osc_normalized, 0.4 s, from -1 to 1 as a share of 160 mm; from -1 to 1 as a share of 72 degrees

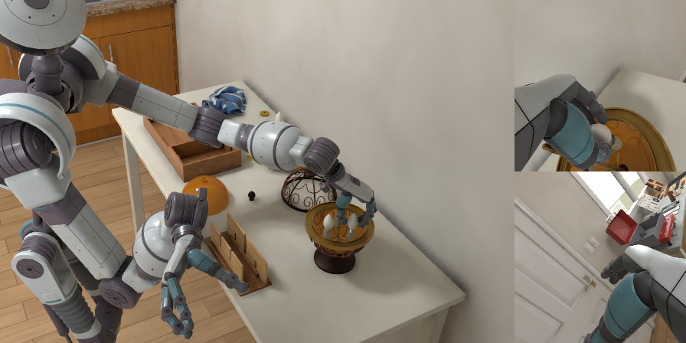R 490 -587 479, 69 -68 -25, -70 -72 0, 119, tips 21 -14 152, 30 130 154, 6 130 155. L 868 8 190, -1 1 -100, -100 -4 1, 31, tips 21 -32 153, 34 -84 155, 8 -84 154. Base. Camera 558 -1369 1379, 1 80 -59, 100 1 2

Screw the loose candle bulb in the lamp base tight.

[0.000, 0.000, 0.000, 0.000, 0.000, 0.000, -1.00, 0.000, 0.000, 0.000, 0.000, 0.000, 0.000, 0.000, 0.000, 0.000, 0.001, -0.003, -0.010, 0.104, 0.047, 0.526, 0.53, 0.006, -0.023, -0.001, 0.000, 0.020, 0.000, 0.006, 0.012, 0.000, 0.000, 0.000, 0.000]
